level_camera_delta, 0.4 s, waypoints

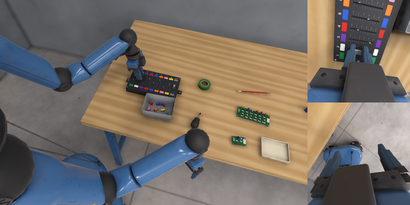R 149 818 262, 0 100 0, 59 0 -81, 94. L -45 803 704, 20 98 -6, -27 -1 -96, 19. Camera 1660, 2 83 56, 100 -3 0

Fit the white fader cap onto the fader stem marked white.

R500500500 L500507500500500500481
